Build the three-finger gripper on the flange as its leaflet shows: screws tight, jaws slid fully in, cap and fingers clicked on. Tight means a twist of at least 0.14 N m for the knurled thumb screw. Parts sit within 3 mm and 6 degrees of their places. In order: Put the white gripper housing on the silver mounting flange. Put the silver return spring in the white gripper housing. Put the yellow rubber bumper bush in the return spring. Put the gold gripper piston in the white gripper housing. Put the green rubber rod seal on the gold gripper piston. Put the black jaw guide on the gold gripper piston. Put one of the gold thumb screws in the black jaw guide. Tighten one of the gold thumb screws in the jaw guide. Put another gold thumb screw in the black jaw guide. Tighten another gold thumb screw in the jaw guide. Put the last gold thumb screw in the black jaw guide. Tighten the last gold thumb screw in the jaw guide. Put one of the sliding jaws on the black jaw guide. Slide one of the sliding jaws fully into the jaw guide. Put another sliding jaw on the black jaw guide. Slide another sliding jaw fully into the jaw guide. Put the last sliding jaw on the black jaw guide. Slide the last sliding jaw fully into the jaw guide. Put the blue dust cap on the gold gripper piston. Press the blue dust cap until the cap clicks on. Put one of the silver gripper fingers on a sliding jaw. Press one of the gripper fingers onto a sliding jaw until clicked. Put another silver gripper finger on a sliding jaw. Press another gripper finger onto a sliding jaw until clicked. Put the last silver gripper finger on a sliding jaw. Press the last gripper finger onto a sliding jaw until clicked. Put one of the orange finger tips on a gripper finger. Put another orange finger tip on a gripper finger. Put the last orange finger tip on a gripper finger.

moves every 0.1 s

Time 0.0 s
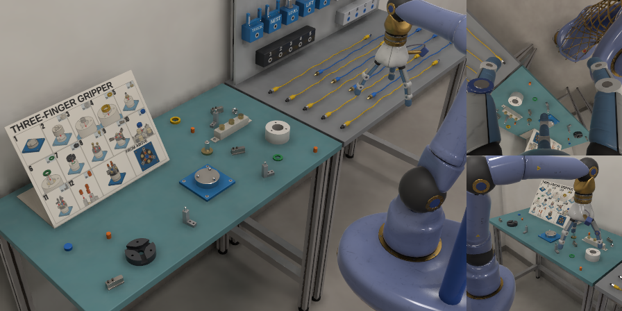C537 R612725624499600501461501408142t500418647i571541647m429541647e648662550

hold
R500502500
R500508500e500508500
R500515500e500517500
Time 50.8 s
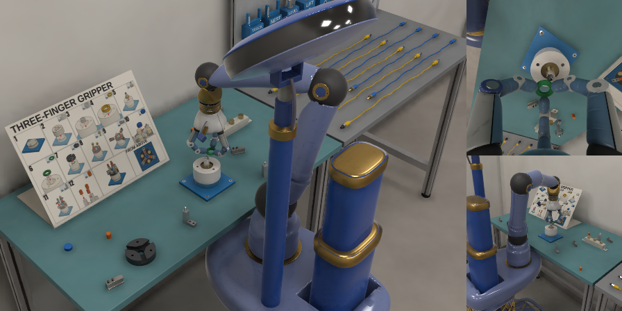C537 R487764600500600503427498568025t500479632i518510632m482510631e559688563

R487503493
R495504498
hold
hold
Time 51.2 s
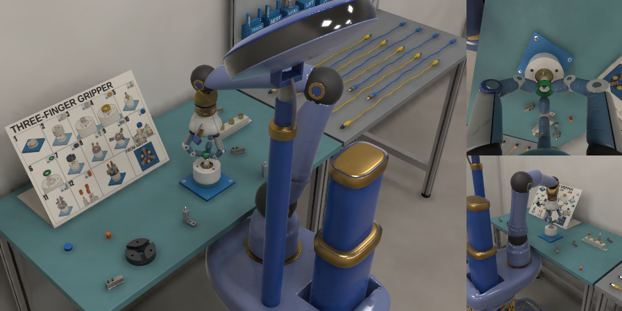C537 R484765599499600502427498568025t500479632i518510632m482510631e557687563

hold
R500502500498500500500
R500506500497500500500
R500510500
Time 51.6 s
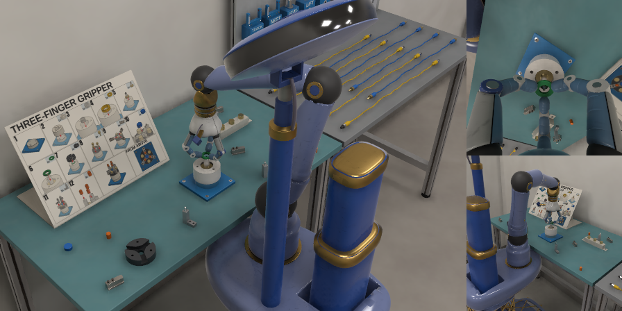C537 R484767599499600499427500568025t500479632i518510632m482510631e556687563

R501513500
R500514500
R500513500
R500510500
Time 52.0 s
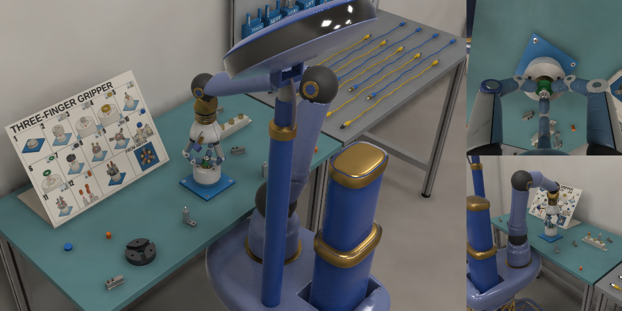C537 R484773598499600499427500568025t500479632i518510632m482510631e554686563

R501508500
hold
R500501500
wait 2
Rt500501499i498499499m502499499
Rt500500499i499500500m501500500
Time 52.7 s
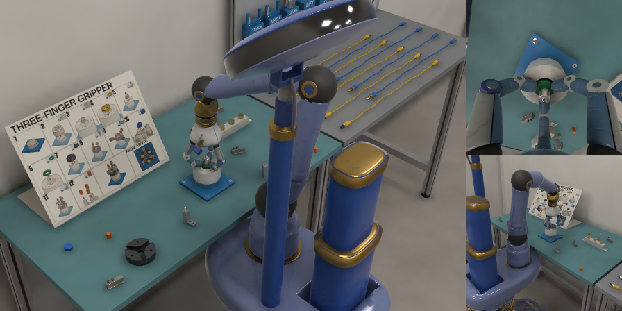C537 R484774598499600499427500568025t500479632i518510632m482510631e553686563

Rt500499500i501501500m499501500
Rt500498500i502501500m498501500
Rt500496501i503502500m497502500
Rt500495501i504502501m496502501
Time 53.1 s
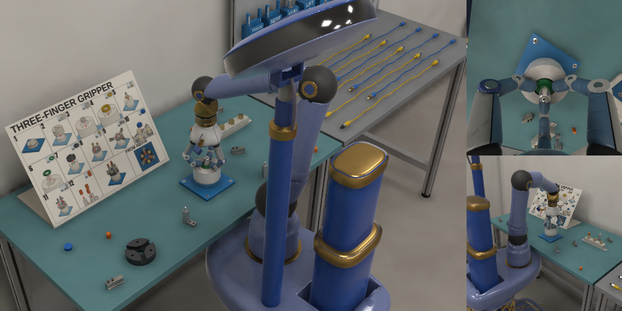C537 R484774598499600499427500568029t500477632i520511632m481511632e553686563

Rt500496501m496502501
Ri503501501
hold
Rt500499500
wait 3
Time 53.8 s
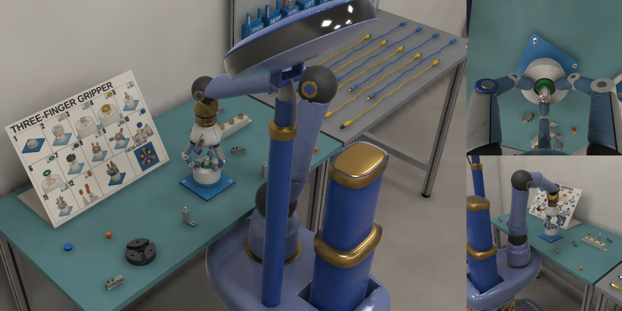C537 R484774598499600499427500568038t500473633i523513633m477513632e553686563

R500488500
R500476500
R500475501e508503503
R499482500
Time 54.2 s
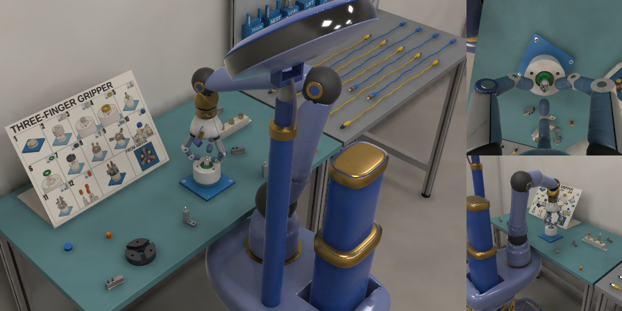C537 R484767599499600500427499568038t500473633i523513633m477513632e556687563

R500490500
hold
hold
hold
Rt500498502i502502502m498501502
